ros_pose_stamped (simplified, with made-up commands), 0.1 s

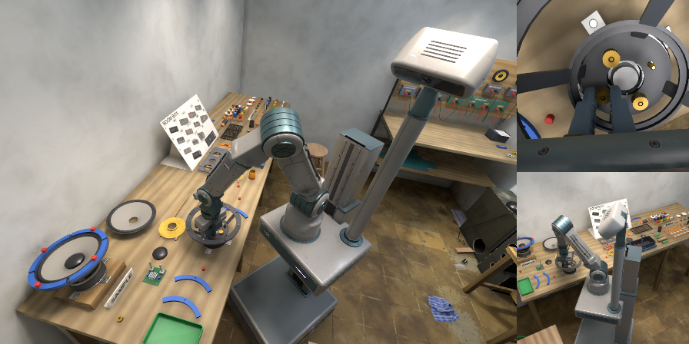R 367 -171 65, 0 0 -100, -98 -21 0, 14. Base. Camera 630 359 848, -52 -59 -62, -80 59 10
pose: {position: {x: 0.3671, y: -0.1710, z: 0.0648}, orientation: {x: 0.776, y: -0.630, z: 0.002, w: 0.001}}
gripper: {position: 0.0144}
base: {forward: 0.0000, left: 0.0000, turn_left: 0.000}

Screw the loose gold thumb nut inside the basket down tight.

pose: {position: {x: 0.3664, y: -0.1723, z: 0.0637}, orientation: {x: 0.586, y: -0.810, z: 0.002, w: 0.001}}
gripper: {position: 0.0000}
